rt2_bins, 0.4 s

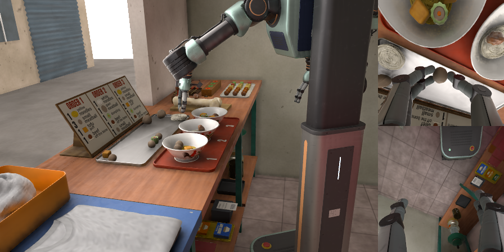R 389 -223 917, 0 0 -100, 0 100 0, 126, tips 0 -75 146, 12 74 147, -12 74 147. L 365 461 950, 1 15 -99, -100 10 1, 22, tips 0 20 145, 12 -19 146, -12 -19 146. Base. Camera -1089 731 1380, 92 -19 -33, -22 -97 -5

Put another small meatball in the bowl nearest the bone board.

0 128 128 128 128 128 128 0 128 128 128 128 128 128 128 128 128 146 60 136 129 125 42 240 128 128 128 128 128 128 128 128 128 128 128 128
